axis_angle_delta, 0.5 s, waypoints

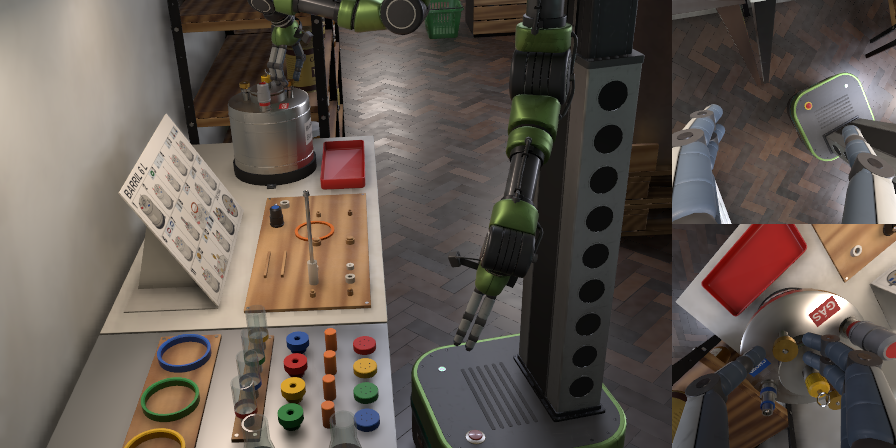R 460 -474 253, 5 5 -100, 73 68 7, 40, tips 0 -29 145, 12 28 147, -12 28 147. L 240 339 12, 21 -27 -94, -52 -84 12, 126, tips 0 75 145, 12 -74 147, -12 -74 147. Base. Camera 670 1498 868, -14 -87 -47, -98 19 -6

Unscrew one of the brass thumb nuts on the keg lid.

right position: 0.0 0.1 -0.1; rotation: -0.13 -0.37 0.92 0.3; gripper: 2.3; thumb: 0.0 0.9 0.0; index: 0.0 -0.9 0.0; middle: 0.0 -0.9 0.0
left position: 0.0 0.0 0.0
base: 0.0 0.0 0.0
